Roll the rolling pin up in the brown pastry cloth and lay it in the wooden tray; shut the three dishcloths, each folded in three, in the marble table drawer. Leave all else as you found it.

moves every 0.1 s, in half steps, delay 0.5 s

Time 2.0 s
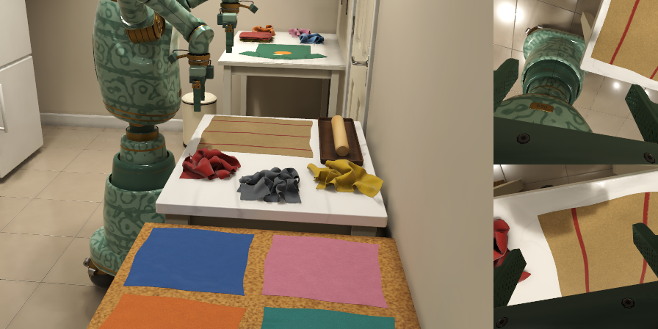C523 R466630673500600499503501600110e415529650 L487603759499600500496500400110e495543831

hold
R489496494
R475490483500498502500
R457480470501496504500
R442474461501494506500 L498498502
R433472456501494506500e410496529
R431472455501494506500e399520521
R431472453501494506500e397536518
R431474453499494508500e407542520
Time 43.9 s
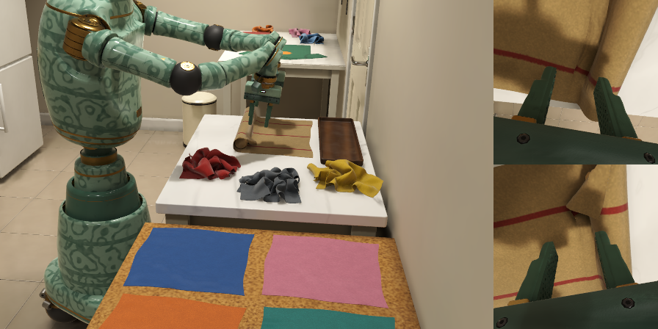C523 R512645673489599500401489510040e460598631 L518645723489599501401489511040e475594775

R478486496500496490500 L480486509500506490500
R479488494499496492500 L483490507499504492500
R483492495499496494500 L485492505499504494500
R488496498 L489494504499502496500
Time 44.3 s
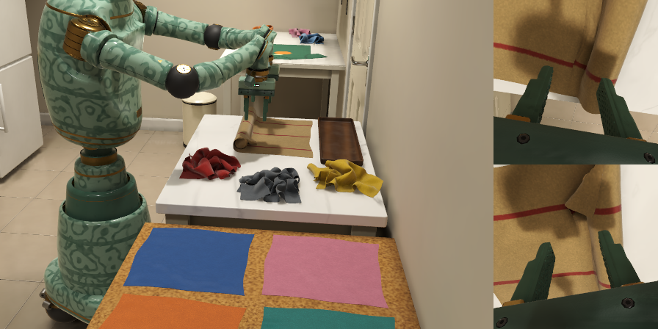C523 R510641673499600500400499506046e458598625 L515641723499600500401499514046e474595782

R494498499500498498500 L493496503
R498498500
hold
hold
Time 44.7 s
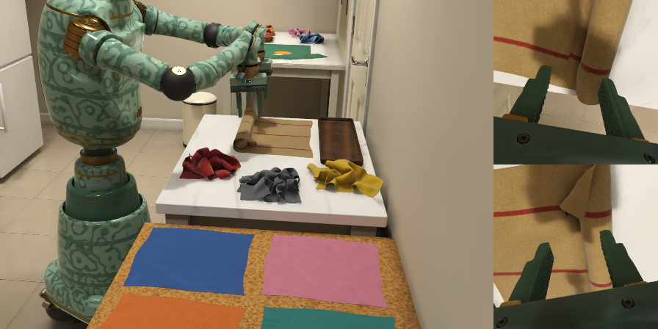C523 R505638672507600499400507503049e455598619 L511638725507600499402507518049e473594788

R498498500496494497503 L498500502501506494500
R494498499493488493500 L496498501504514490503
R492498499492482486500 L494498501506520487500
R492500499491476484500 L494500501507522483500
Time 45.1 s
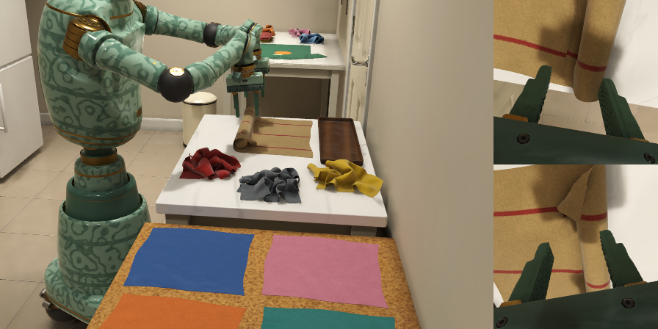C523 R504637671509600499400509502049e454599617 L510637726509600499402509519049e472595790

R494500499489474484500 L491500503507524481500
R494500501489476484503 L493500503509526481503
R494500501489476484500 L494500501509526481500
R494500499489474484500e487522494 L494500499507524483500
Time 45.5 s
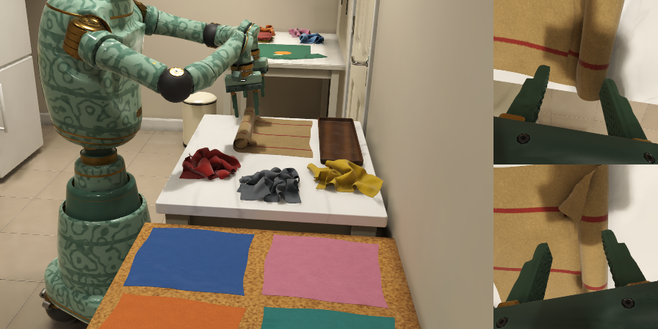C523 R503637671513599496401513495052e454599617 L509637726514599500404513526052e472595791

R494500499491474484500 L494500501507524483500
R496500501491476484503 L496500501507526481500
R498500502489476484500 L498502500507526481500
R498500500489474484500 L498502500509524481504
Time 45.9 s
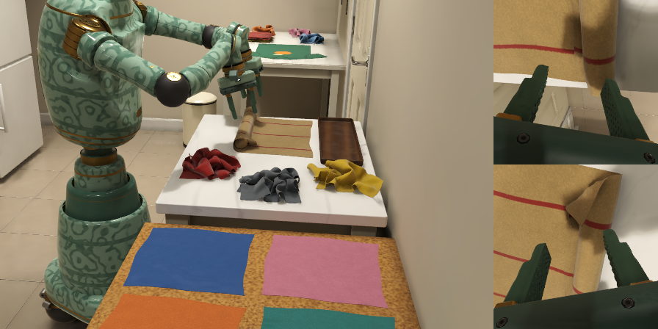C523 R502637671527596492406524475055e452601615 L508637726528596502414524545055e471597793

R500500500489474482500 L498502500509524483500e488522510
R500500502489476482500 L498500498507524481503
R500502502489476484500 L500500500507524481500
R502502502487476483503 L502500500511524482500
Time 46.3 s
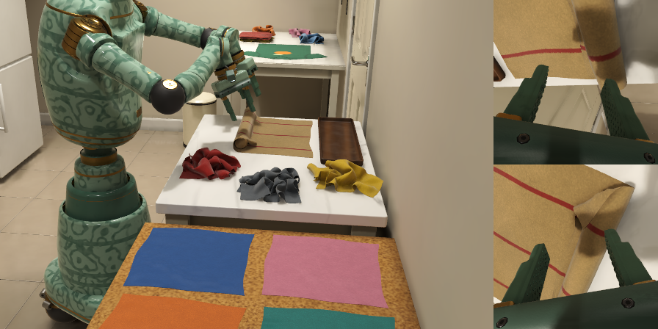C523 R501637671540591491416532455058e449606614 L507637727541591500428533562055e469600796

R502502500483480483500 L502502498516520480500
R504502499480484484500 L502504498516516478500
R504504501478484484500 L502504498518516479500
R504506503479484482500 L504506499518516481500
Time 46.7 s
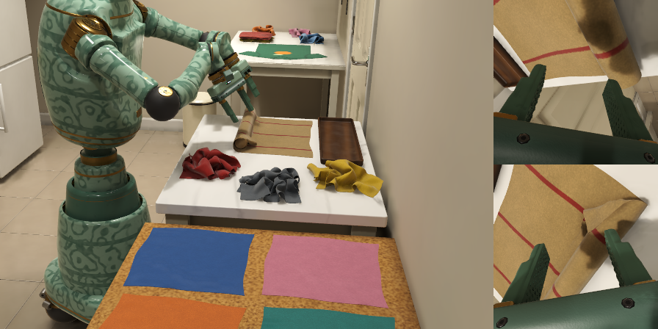C523 R501638671553584492432537437058e446610612 L507638726554584496446538576059e466605798

R503506505479484482500 L503508496518516479500
R503508505479484482500 L503508494518516479500
R503510505477484482500 L503508494518516479500
R503510505478484484500 L501510494518516479500
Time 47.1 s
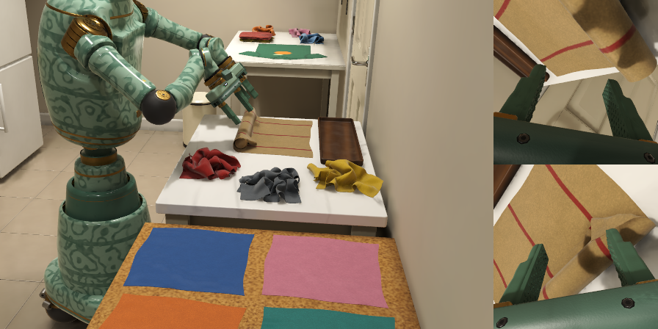C523 R502638671564576490447535423061e444612610 L508639726565576496464535587059e464607800

R505510507478484484500 L501512492518516479500
R505512509479484482500 L502512490518516479500
R505512509479484482500 L502512490520516479500
R507512507478484484500 L502512490518516479500
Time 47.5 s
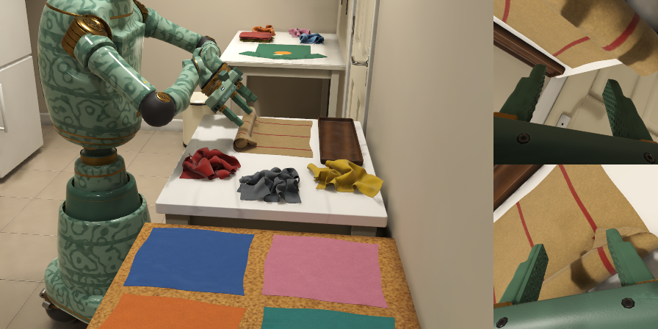C523 R503640672575565487462527412061e443614611 L509640725576565497481527594059e464609799

R507512507480486484500 L502512490516514480500
R505512509482488485500 L501510492515512484500
R503510507486490489500 L501508494512510488500
R503506505491492492500 L501506496508508491500
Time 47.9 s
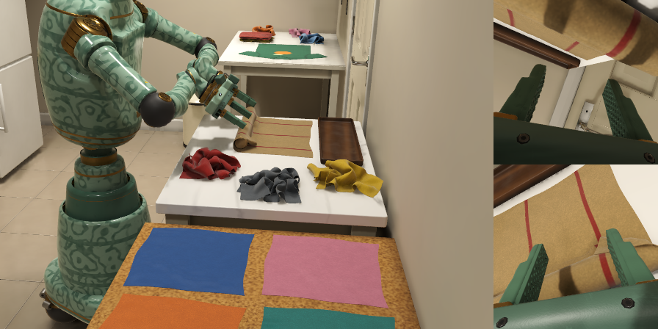C523 R504643674584552487476515404061e443614611 L509643723585552495496515599059e463610799

L498502498503504494500
hold
R498500500500500500500 L498500500
L500500500
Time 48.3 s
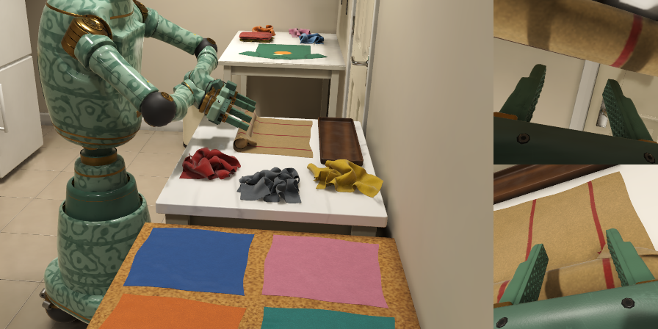C523 R506646676591540489487503401061e443614611 L510646721591540492508503600059e464610797

hold
R498504500 L498504500
R496508499 L496510501
R496508501 L496510501
hold
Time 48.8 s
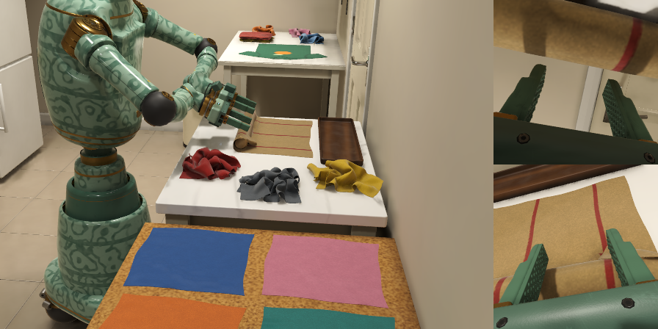C523 R506647676592538490490500401061e443613611 L510647721592537490510500599059e464610797

R498502500 L498502500
R498502500 L498502500
R498502500 L498504500
R498502502 L498504500
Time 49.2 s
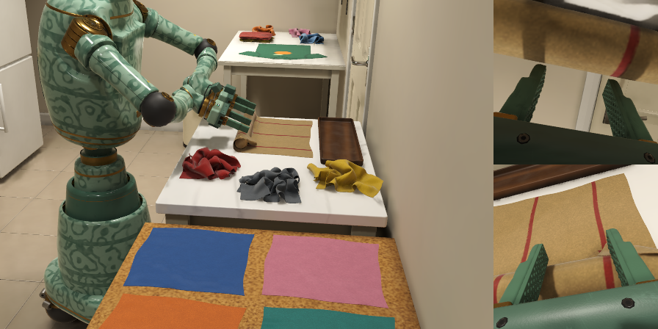C523 R506648676592538490490500401061e443614611 L510648721592537490510500599059e464611797

L498502500
R500502500 L498502500
R504504499 L502502500
R508504499 L508504499
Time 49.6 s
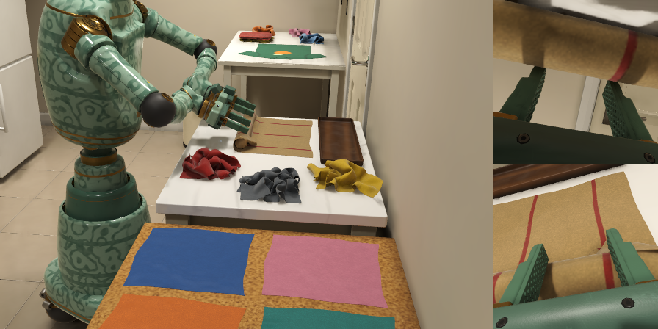C523 R505649676592538490490500401061e443614611 L509649721592537490510500599059e463611797

R514504500 L514506498
R518506499500500500497 L518506499
R519506497500500500509 L521506498
R519506497 L521508498
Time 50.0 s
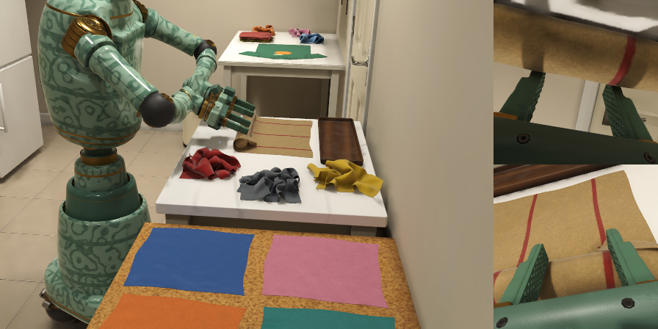C523 R506649676592538490490500401061e443615612 L509650721592537490510500599059e463612797

R521506498 L520506500
R521506498 L520506500
R521506498 L520506500
R521506498 L520508500
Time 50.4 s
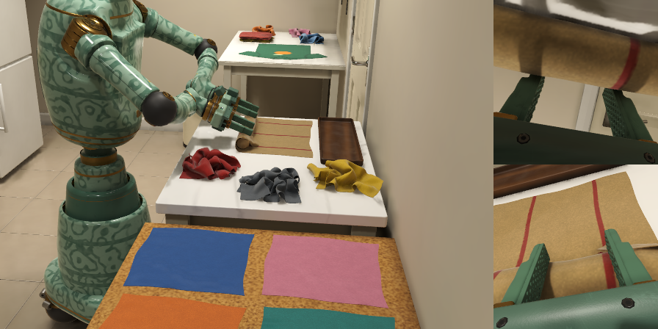C523 R509650676592537490489500401059e444614612 L513650720592537490510501599059e464611796

R521506498 L520506500
R521506498 L520506500
R521506498 L521508498
R520506500 L521508498
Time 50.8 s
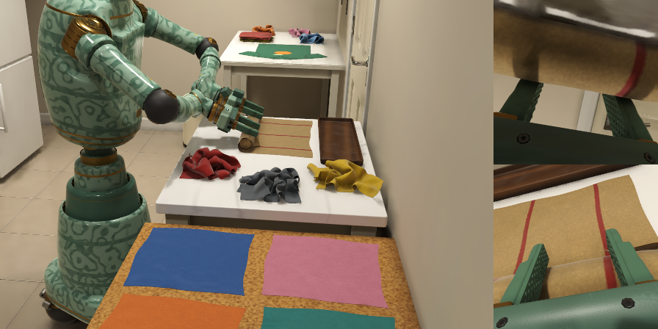C523 R514651675592537490489500401060e445613613 L518651720592537490510501599059e465609795

R521506498 L520508500
R521506498 L520508500
R521506498 L520508500
R521506498 L520506500
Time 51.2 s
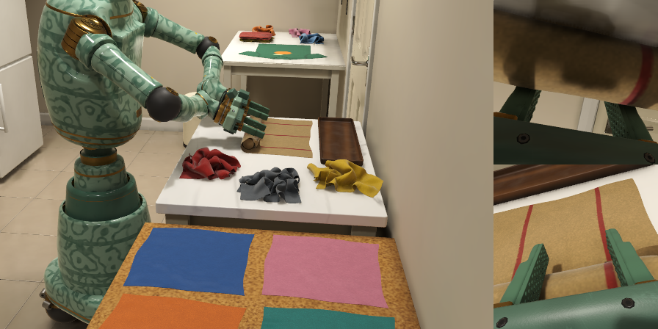C523 R519652675592537490489500401060e447611614 L522652719592537490510500599059e466608794

R518506499 L518506499
R516504499 L516506499
R513504498 L512504500
R508504499 L508504499
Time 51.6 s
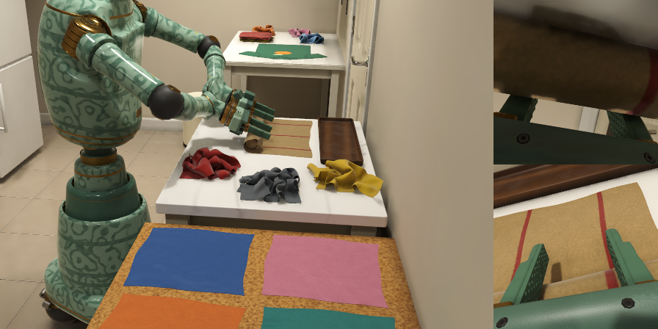C523 R523653674592538490490500401060e448610615 L527653719592537490510501599059e467607792

L504502501
R500502500
hold
hold
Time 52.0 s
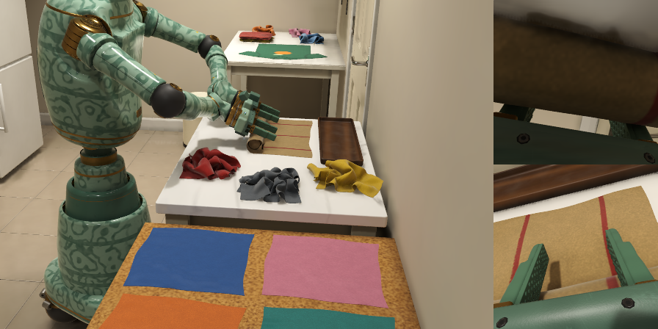C523 R527654674592538490490500401060e449609617 L531654718592537490510500599059e468606791

R500494498 L502494500
R502488498 L502488500
R492482501 L492482501
R477478502 L477480502
R465478504 L465478504
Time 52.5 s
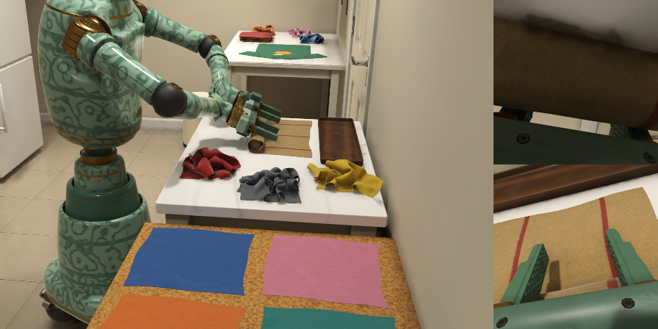C523 R528654674592538490490500401060e450609617 L532654718592537490510500599059e468606790

R459482505 L459480505
R463488504 L463488504
R471494503 L471496501
R484498501 L486498502
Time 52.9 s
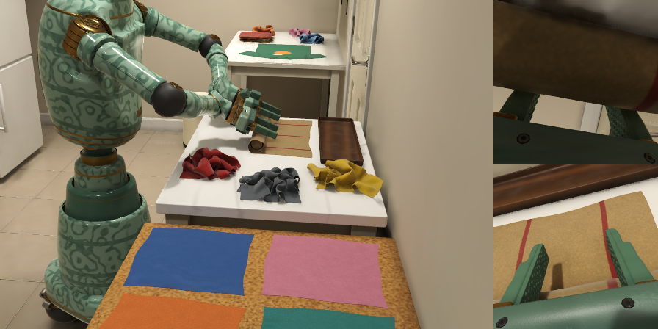C523 R527651674592538490490500401060e450608616 L531651719592538490510500599059e468605791

L496500501
hold
hold
hold
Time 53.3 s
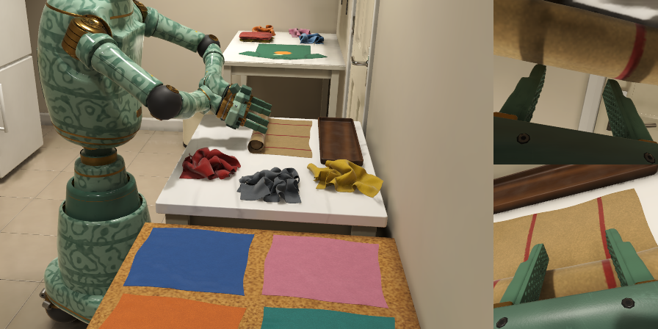C523 R519648675592538490490500401060e447610613 L523648719592538490511500599059e467606794

R498504500 L498504500
R496508499 L496508501
R496508501 L496508501
R498504502 L498504500
R498502500 L498504500
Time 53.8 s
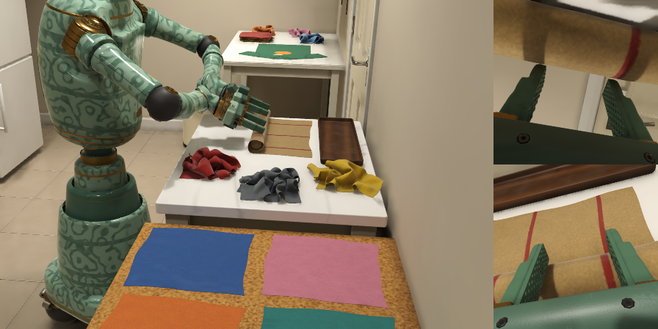C523 R518648675592538490489500401060e446610613 L522648720592537490510500599059e466607795

hold
hold
R500502500 L500504500
R504504501 L504504499
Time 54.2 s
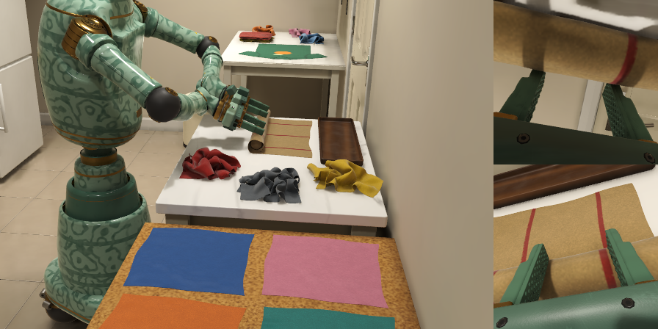C523 R517649675592538490489500401060e446611613 L521649720592537490510500599059e466608795

R510504500 L510506500
R516506499 L516506499
R523506498 L521506498
R525506498 L525508498
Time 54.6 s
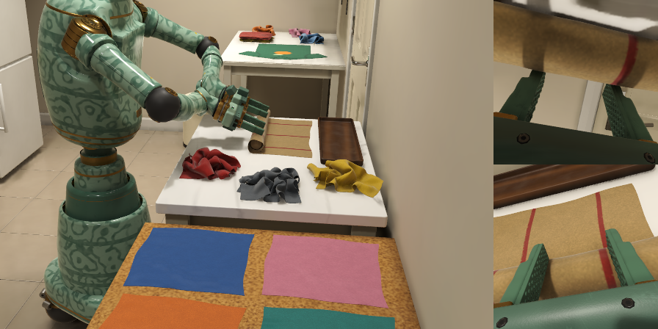C523 R517649675592537490490500401060e446611613 L521649720592537490510501599059e466608795

R525508498 L525508498
R525508498 L523508498
R525508498 L525508498
R525508498 L525508498
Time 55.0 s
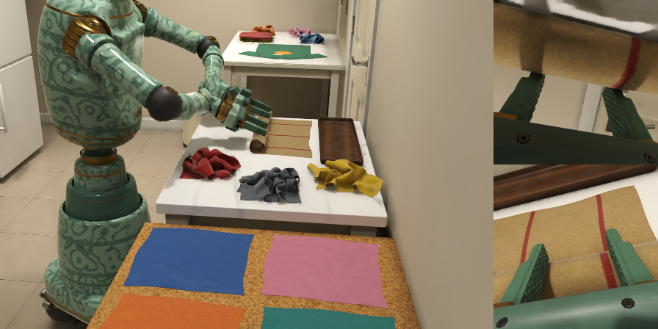C523 R520650674592537490489500401060e447611614 L524650719592537490510500599059e466608794

R525508498 L525508498
R525506498 L525508498
R525506498 L525506498
R525506498 L525506498
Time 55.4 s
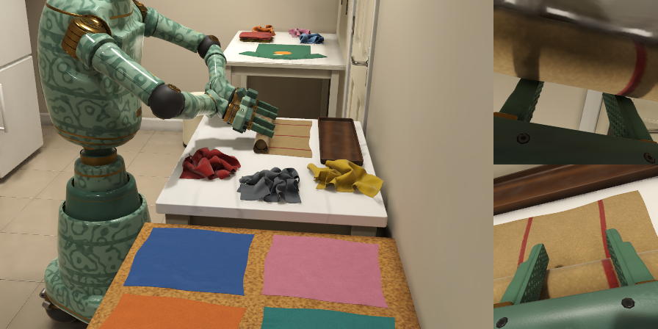C523 R526651674592537490489500401060e448610615 L530651719592537490510501599059e467607792

R525506498 L525506498
R525506498 L523506498
R525506498 L525506498
R523506498 L523506498
